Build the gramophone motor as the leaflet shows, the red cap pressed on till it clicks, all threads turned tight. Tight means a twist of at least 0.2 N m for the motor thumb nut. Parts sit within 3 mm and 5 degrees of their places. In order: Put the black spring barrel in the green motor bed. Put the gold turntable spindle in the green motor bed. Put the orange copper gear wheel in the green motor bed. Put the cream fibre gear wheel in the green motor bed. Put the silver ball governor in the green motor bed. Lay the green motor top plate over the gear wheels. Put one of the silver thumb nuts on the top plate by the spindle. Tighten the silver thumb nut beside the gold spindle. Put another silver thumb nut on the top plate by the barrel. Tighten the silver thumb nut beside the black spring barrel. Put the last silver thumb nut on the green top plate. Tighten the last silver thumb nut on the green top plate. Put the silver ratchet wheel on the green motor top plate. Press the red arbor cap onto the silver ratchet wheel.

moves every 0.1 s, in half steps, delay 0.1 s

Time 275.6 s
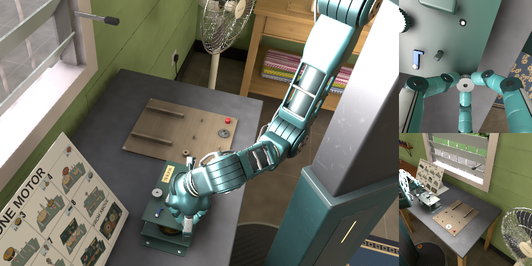C544 R509695375500600499581499442019t500482651i516509651m484509651e570653414

R503498501500492500500t500499500i501501500m499501501
R502498499500436500500t500498500i502501500m498501500
R504500501500402500500t500497500m498501500
R505500503500390500500t500497500i502501500m497502500
R503500501500390500500
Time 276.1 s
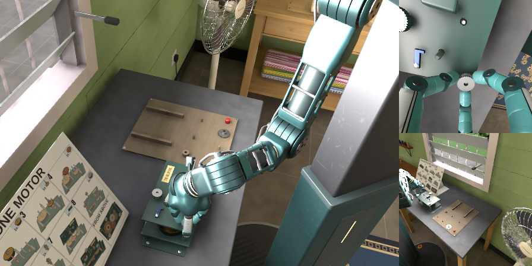C544 R509694374501600500592499460025t500479652i518511652m482510652e571654416

R503502501499390503500t500498500i502501500m497501500
R503502501499410503500t500504500i496498500m504498500
R503502501498454501500t500504501i496498500
R503504501498508501500
R504504501500562500500t500501500i498499499m503498499
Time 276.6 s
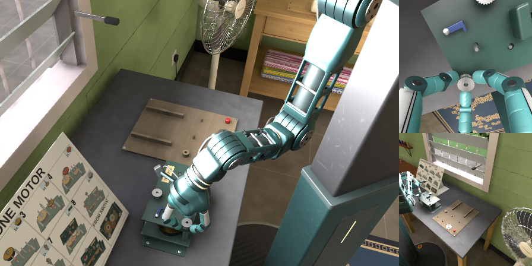C544 R509694375500600500592500539023t500481652i517510652m483510653e576656424

R504504501500598500500t500504497i493496496m508496496
R502502499500610500500t500508495i490494494m511494493
R502500499500612500500m511494494
R502500499500612500500t500510495i487492493m514492492
R502498499500590500500t500506497i492496496m508495496
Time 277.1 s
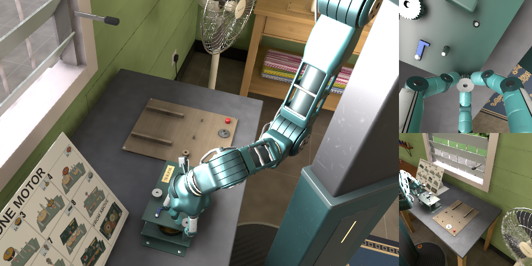C544 R509695375500600500592499460020t500482651i515509651m484509652e572654417

R502496499502546499500t500501500i499500500m501500500
R502496499502514499500t500499500i501501500m499501500
Rt500498500i501501500m498501500
Rt500498500i501501500m498501500
Rt500497500i501501499m498501500
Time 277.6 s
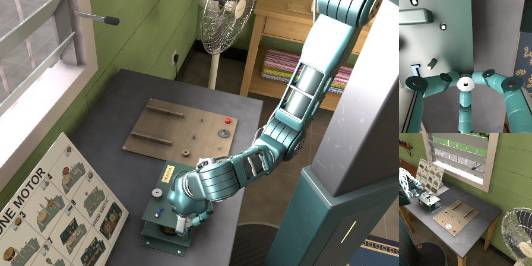C544 R509694374500600500567500426023t500480651i518510652m483510652e567652411

Rt500498500
R503502501500478500500t500499500
R503502503500434500500i501501500m498501500
R505502503500402500500t500499500
R505502503498392501500i501501501
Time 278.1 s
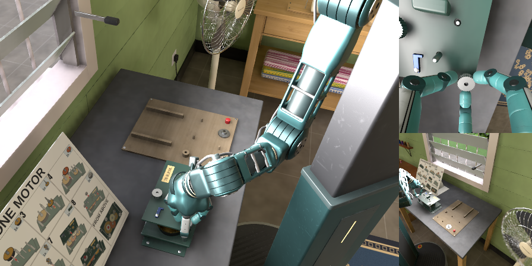C544 R509694374501600500587499451028t500478651i519511651m480511652e569653414

R505502503499390503500
R503502503499388503500t500499501i502501501
R501502502499410503500t500503501i497498501m503498501
R500502500498454501500
R503502501498508501500t500505500i496498500m504498500
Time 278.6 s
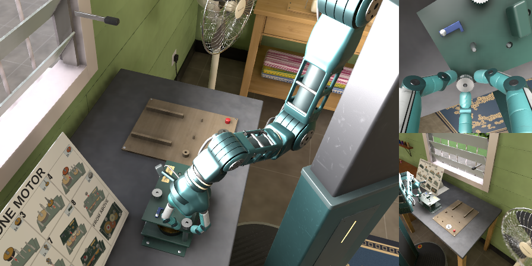C544 R509694375500600501592500539028t500478652i519511653m481511653e576656424

R504502501500564500500t500503499i496498498m504498498
R506502500500598500500t500508497i490494495m511494495
R504502499500610500500t500512495i485491492m516491492
R502502499500612500500t500514493i485491491m516490491
R502500499500612500500t500513494i486492492
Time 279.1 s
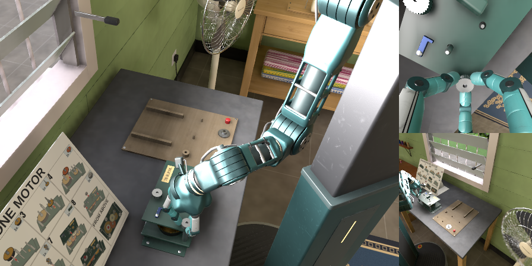C544 R509695375500600499591500459019t500482652i515509651m484509652e572654417

R502498499502590499500t500507497i492495496m509495496
R502498499502546499500t500500501i499500500m501500500
R502498499500492500500t500499500i501500500m499501500
R503498501500436500500t500498500i501501500m498501500
R503500501500402500500t500498499i501501499
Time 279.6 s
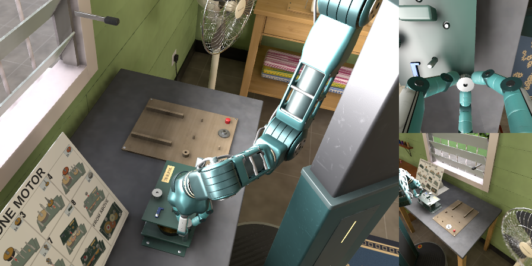C544 R509694374500600500576500435023t500480653i517510652m483510652e568653412

R503502501500390500500t500497500m497502500
R503502501500388500500t500497500i502501500
R503500501498390501500
R503500501499412503500t500504500i498499501m503498500
R503502501499454503500
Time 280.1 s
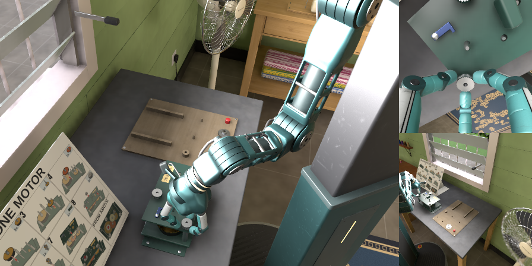C544 R509694375501600501596499529029t500477652i519511652m480511652e575656423

R505504503498508501500
R504504501497562499500t500502499i497499499m503498499
R504504501500598500500t500506497i492496496m508495496
R502502499500610500500t500510495i487493493m513493493
R502502499500612500500t500512494i486492492m515491492
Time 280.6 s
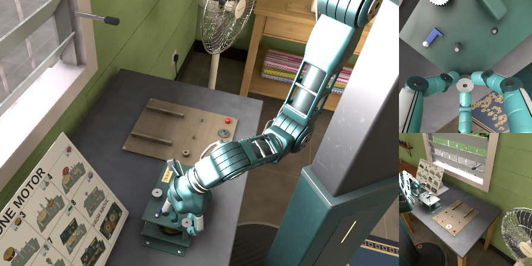C544 R509695375500600500599500489020t500481652i515509652m484510652e575656422

R502500499502610499500t500514493i483490490m517490490
R502498499502590499500t500507497i490494495m510494495
R502498499502548499500t500501500i499500500m501500500
R503498501500492500500t500499500i501501500m499501500
R503498501500436500500t500498500i501501500m498501500
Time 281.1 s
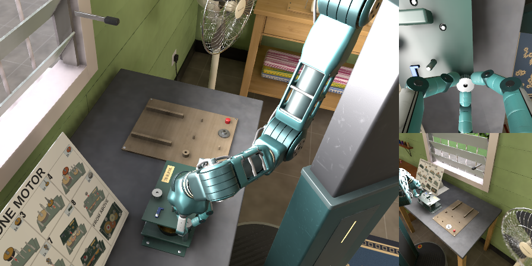C544 R509695375500600500568500427021t500481652i516509652m484509652e567652411

R503500501500402500500t500497500i501501500m498501500
R504500501500390500500t500497500i502501500m498501500
R504500501498388501500m498501500
R503502501498388501500i502501500
R501502502499410503500t500503501i497498501m503498501
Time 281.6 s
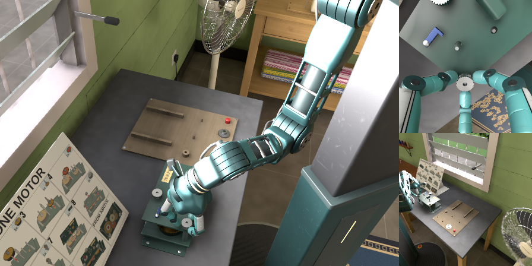C544 R509694375501600501599499511027t500478652i519511652m481511652e574656421

R501502502499454503500m503498501
R504504501498508501500t500504500
R504504501500564500500t500503498i495497497m505497497
R504502501500598500500t500504498i493496496m507496496
R504502499500610500500t500505497i493496495m508496495
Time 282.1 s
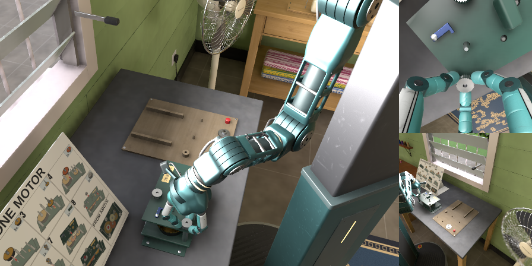C544 R509695375500600500600500510021t500481652i516509652m483510652e576656423

R502500499500610500500t500508496i490494494m511494494
R502500499500612500500t500513494i484491491m516490491
R502498499501590502500t500507497i491495496m509495496
R502496499503546501500t500500501i499500500m501500500
Rt500498500i501501500m499501500
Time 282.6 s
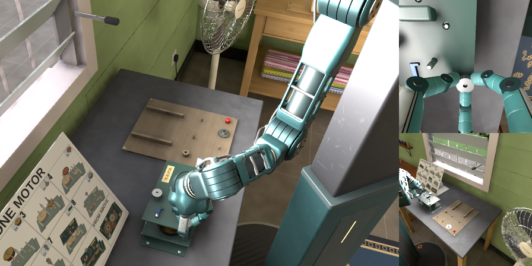C544 R509695375499600500569500427020t500482651i515509652m484509651e568653412

Rt500498500i501501500m498501500
Rt500497500i501501500m498501500
R503500501499500498500t500497500i501501500m498501500
Rt500498500i501501499
R503502501500500500500
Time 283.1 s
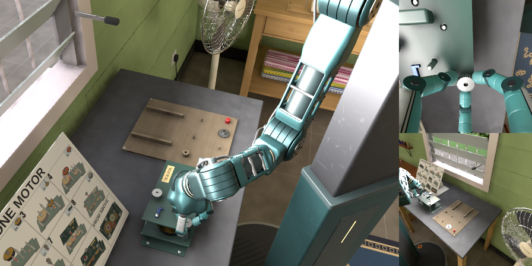C544 R509694375500600500567500426027t500478652i518510652m481511652e567652411

R504502501500478500500
R504502501500436500500
R505502503500402500500i501501500
R505500503498390501500t500499500m499501500
R503500503499390503500i502501501
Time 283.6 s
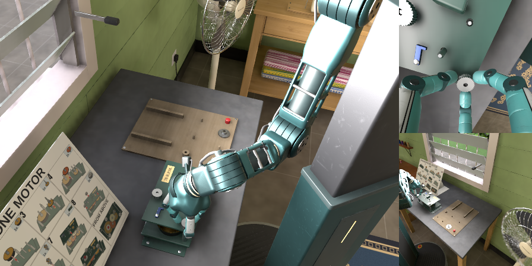C544 R509695375501600501595499470028t500477652i519511651m481511652e571654416

R503502501499390503500t500499501
R503502501499410503500t500503501i498499501m503498501
R500502500498454501500i497498501
R503504501498508501500t500505500i496498500
R504502501500562500500t500503499i496498499m503498499
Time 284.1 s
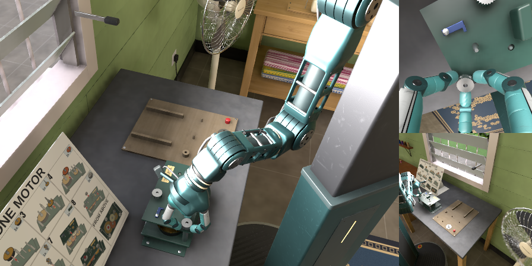C544 R509695375500600500592500538025t500479653i518511653m482510653e577656425

R504502501500598500500t500508497i490494495m511494495
R502502499500610500500t500511495i487492493m514492492
R502500499500612500500
R502500499500612500500
R502498499502590499500t500505498i494496497m507496497
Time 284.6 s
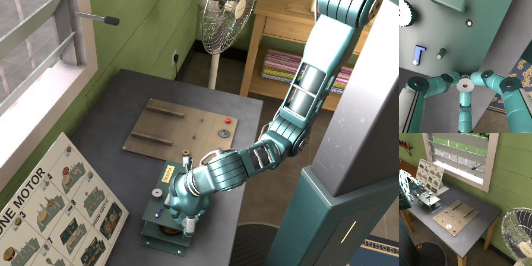C544 R509695375500600499587500450019t500482652i515509652m484509652e572654417

R503498501502546499500t500501500i499500500m501500500
R503498501500492500500t500499500i501500500m499501500
R503498501500436500500t500498500i501501500m499501500
R503500501500402500500t500498500i501501500m498501500
R504500501500390500500t500497500i502501499m497502500
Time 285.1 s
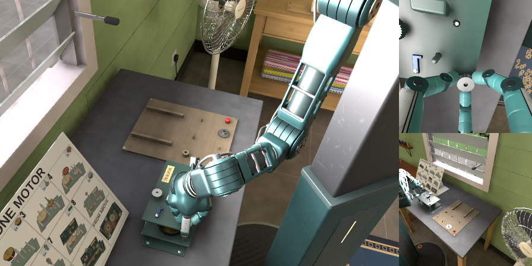C544 R509694375500600500587500450024t500480652i517510652m482510652e569653414

R504500501500388500500i502501499
R503502501498390501500t500498500i502501500m498501500
R501502502497412503500t500504500i498499501m504498500
R503502501497454503500m504498500
R504504501498506501500i497498500m504498500
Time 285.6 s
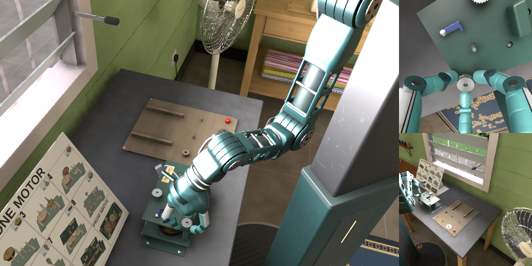C544 R509694375500600500592500539024t500480652i518510652m482510652e577656425

R504504501500562500500t500503499i495497498m505497498
R504504501502598499500t500507497i491495495m510494495
R502502499500610500500t500509495i489494494m511493493
R502500499500612500500t500509495m512493493
R502500499500610500500t500511495i488493493m513492493
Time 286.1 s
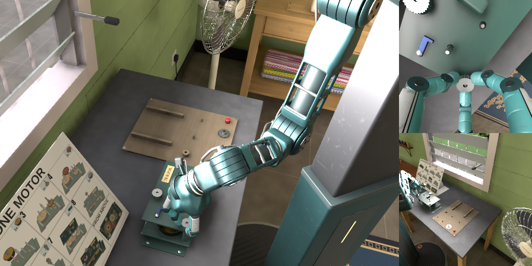C544 R509695375500600500591500459019t500482651i515509651m484509651e572654417

R503498501500590500500t500506498i493496497m507496497
R503498501502548499500t500501500i499500500m501500500
R503498501502492499500t500499500i501501500m499500500
R503498501500436500500t500498500i501501500m499501500
R503500501500402500500t500498500i501501500m498501500
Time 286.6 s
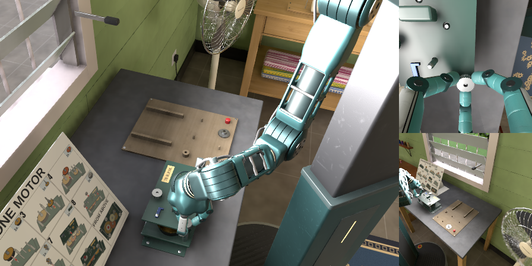C544 R509695374500600500576500435022t500481652i517510652m483510652e568653412

R503500501500390500500t500497500i502501500m497501500
R504502501498388501500
R503502501498388501500t500498500i502501500m498501500
R503502501499410503500t500504501i497498501m503498501
R502502499499454503500
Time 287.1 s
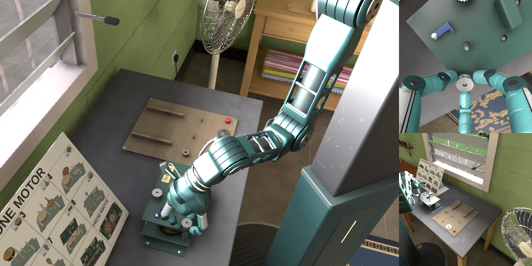C544 R509694375501600501596499529028t500477652i519511652m480511652e576656423

R504504501498508501500t500504500m504498500
R504502501498562501500t500504498i494497497m506497497
R504502501500598500500t500507496i491495495m510494495
R502502499500610500500m509495496
R502500499500612500500t500508497i492495496m509495496
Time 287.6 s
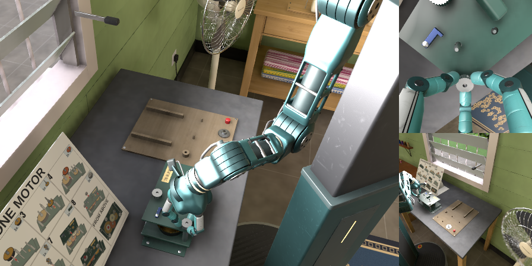C544 R509695375500600500599500490020t500481652i515509652m484509652e575656422

R502500499500612500500t500509497i490494495m511494495
R502500499502590499500t500505498i494497497m506496497
R503498501502546499500t500500499i499500500m501500500
R503498501t500499500i501500500m499501500
R503498501500502500500t500498500i501501500m498501500
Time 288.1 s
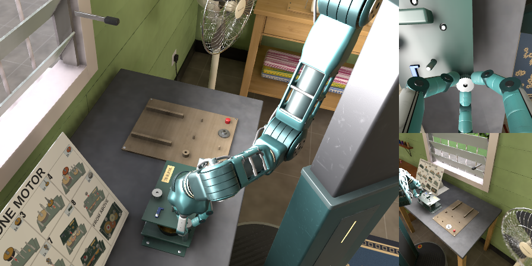C544 R509695375500600500568500426021t500481652i516509652m483510653e568652412

Rt500498500i502501500m498501500
Rt500497500m498501500
Ri502501500m498501500
Rt500498500i503502500m498501500
R502502499500482500500t500498500m498501500
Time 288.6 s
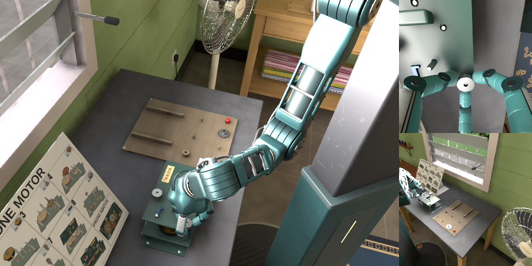C544 R509694375500600500567500426028t500478652i519511653m481511652e567652411

R503502501500440500500
R504502501500404500500
R505502503500392500500
R505500503498390501500
R503500501499390503500
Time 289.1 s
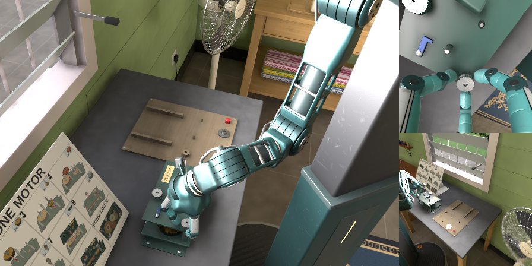C544 R509695375501600501599499487032t500476652i521512653m479512653e573655418

R501502502499406503500t500504500i496498500m504498500
R501502502499448503500i495497500
R503502501498502501500t500504500m505497500
R504504501500558500500t500504500i495497500m505497500
R504504501500596500500t500501500i498499499m502499499
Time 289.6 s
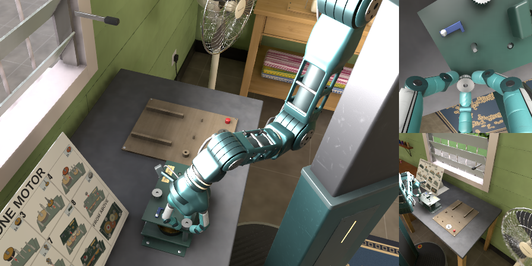C544 R509695375500600500595500530023t500480652i517510653m482510653e577656424

R504502499500610500500t500506497i491495495m510494495
R502500499500612500500t500514493i482490489m519489489
R502500499500612500500t500518490i477487485m523486485
R502498499502594499500t500510495i486492492m514492492
R502496499502552499500t500501500i498499499m502499499
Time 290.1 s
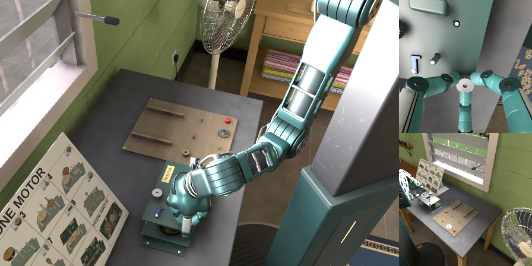C544 R509695375500600500572500431019t500482651i515509652m485509652e568653413

R502496499500498500500t500498501i501501501m498501501
R502498499500442500500t500497500i502501500m498501500
R503500501500404500500t500497500i501501500m497502500
R503500503500390500500t500497500i501501499m497502500
R503500503500388500500i502501499m497502500
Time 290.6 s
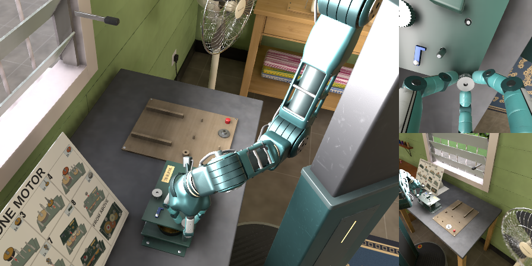C544 R509695374501600500594499467025t500478652i518510653m482510652e571654416

R503502501499388503500t500498500i503502500
R503502501499406503500t500504500i497498500m504497500
R503502501499450503500i497498500m504498500
R504504501498502501500i496498500m504498500
R504504501499558498500t500504500i497498500m500500499
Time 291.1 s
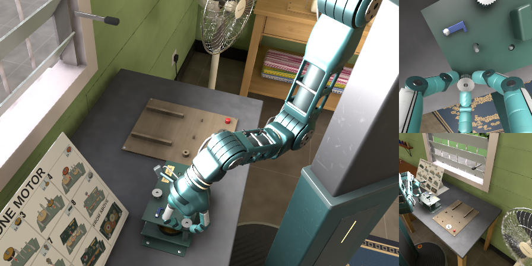C544 R509694375500600500592500539023t500480652i517510652m482510653e577656424

R504504501499596498500t500504498i494497497m507496496
R502502499500610500500t500512494i485491491m516490491
R504502499501610502500t500519489i476486484m525485484
R504500499503612501500t500521488i474485482m527484482
R502498499502596499500t500512494i484491491m517490491
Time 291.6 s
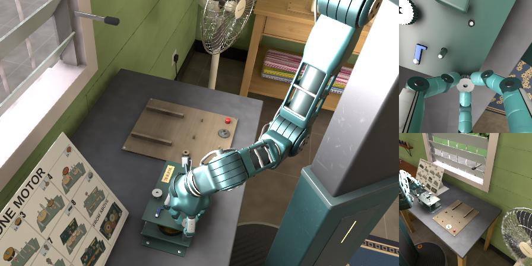C544 R509695375500600499588500452018t500483651i515509651m485509651e572655417

R502498499502552499500t500502499i498499499m502499499
R503496501500500500500t500499500i501501500m499501500
R503498501500452500500t500498500i501501500m498501500
R503498501500420500500t500498500i501501500m498501500
R504500501500408500500t500497500i501501500m497502500
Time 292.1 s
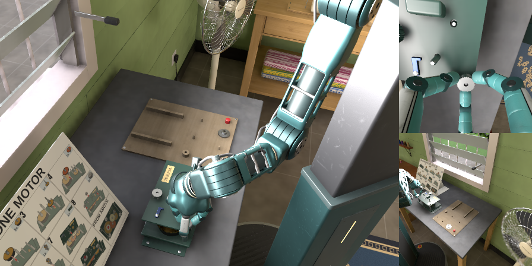C544 R509695375500600500583500445023t500481651i518510652m483510652e569653413

R504502501500406500500i502501499
R503502501500408500500m499501500
R503502501499422503500t500503501i497498501m503498501
R503502503499458503500t500503501i498499501m503498501
R503504503500502500500t500503501i497498501m503498501
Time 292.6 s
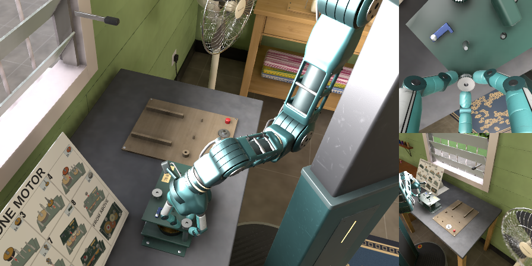C544 R509695375500600500598500521024t500480652i518510653m482510653e576656423

R504502501500548500500t500501499i498499499m503499499
R504502499500580500500t500509496i488493494m512493493
R502502499500592500500t500513494i484490491m517490490
R503502501500594500500t500515493i482490490m518490490
R503500501500594500500t500517491i479488486m521488487
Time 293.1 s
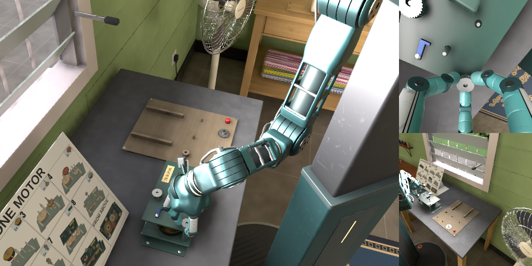C544 R509695375500600500593500464019t500482652i515509652m484509651e573655418

R503500501502580499500t500519490i477486485m523486485
R502500499502544499500t500521488i474485482m526485482
hold
R503498501500504500500
hold
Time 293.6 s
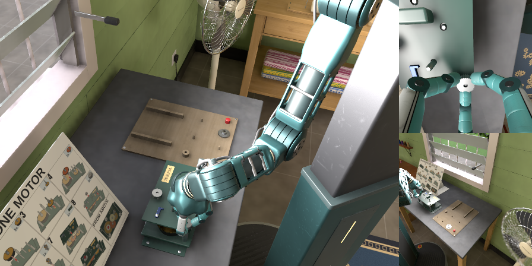C544 R509695375500600500568500427018t500483651i515509651m485509651e567652412

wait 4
R502496499
hold
hold
Rt500513494i483490491m516490491
Rt500502499i497498499m503498499
R503498501t500499500i501500500m499500500
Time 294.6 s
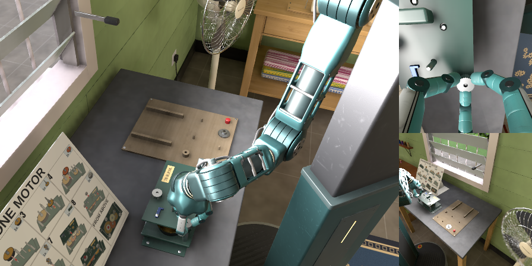C544 R509695375500600500568500427019t500483651i516509652m484509652e567652411

Rt500499500m499501500
Rt500498499i501500499m499501499
Rt500498499i501501499m498501499
Rt500496500i502501499m497502500
Rt500498500i502501499m498501500
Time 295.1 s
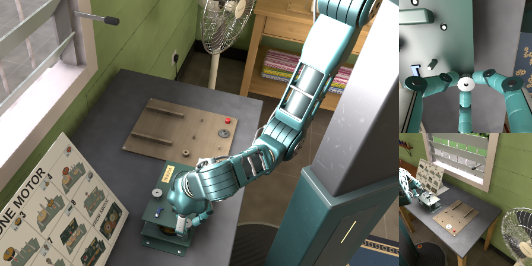C544 R509694375500600500567500426025t500480651i518511652m482510651e567652411

hold
Rt500498501i502501501m499501501
Rm498501501
Rt500497501
hold
Ri501500500
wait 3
R503502501
hold
hold
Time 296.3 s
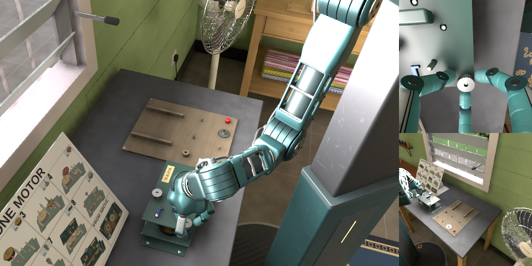C544 R509695375500600500567500426033t500475652i522513652m479512652e567652411

hold
R504494501e480482483
R504478501e480468483
R504462501e477454482
R503454501e477448482
R502456499e477446482
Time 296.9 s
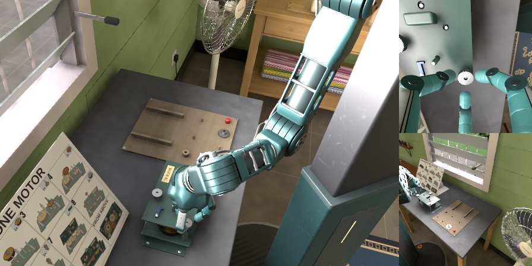C544 R509689375500600500567500426033t500475652i522513652m479512652e567648411

R503464501e480448483
R504480501e480462483
hold
hold
hold
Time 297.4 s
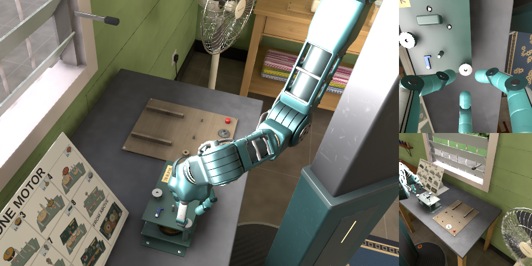C544 R509682375500600500567500426033t500475652i522513652m479512652e567640411

hold
R507490515t500496500i503502500m496502500
R512482532500502500500
R521488560500508500500i503502500
R527502586500514500500
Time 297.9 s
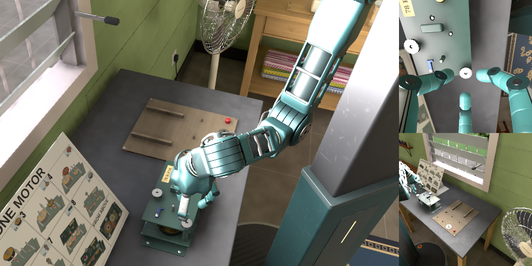C544 R510680379500600500566500425040t500471652i524514652m476514652e568641413

R532512601500516500500
R533520605500520500500
R533524605501524502500
R533524603503526501500
R534522600502530499500
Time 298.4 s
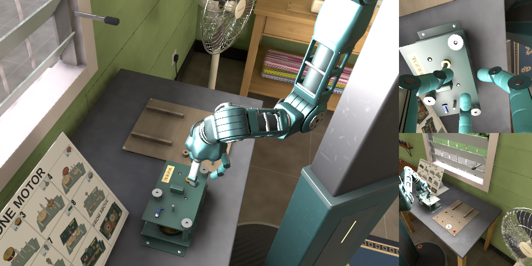C544 R518684406500600499551499414042t500471652i525515652m475514652e581645429

R534522600502534499500
R531522599502536499500
R530522593503538501500
R528520588503538501500
R527520584502536499500
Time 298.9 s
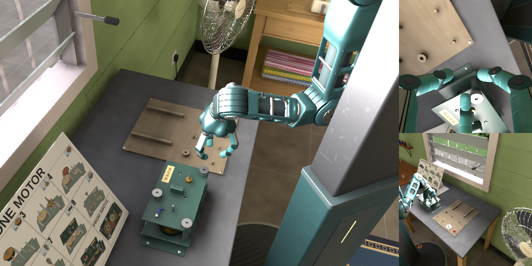C544 R526689432500600499520499402042t500471652i525515652m475514652e595644436

R523518581502538499500
R523518579503538501500
R523520581502538499500
R525520584502538499500
R526520588502538499500
